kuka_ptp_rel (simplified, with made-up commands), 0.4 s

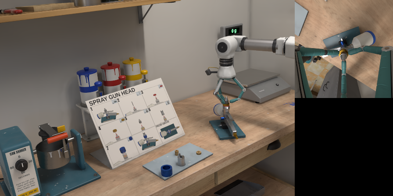R joints 110 50 -108 60 -78 91 -83, 648 -400 1004, 0 0 -100, 2 -100 0, 30, tips 0 -22 167, 18 11 168, -18 11 168. Torso joints 327. Base. Camera -165 798 1569, 71 -62 -33, -68 -73 -8

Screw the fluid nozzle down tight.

PTP_REL {A1 -0.82, A2 0.08, A3 1.60, A4 -0.13, A5 -0.88, A6 0.55, A7 -46.71}
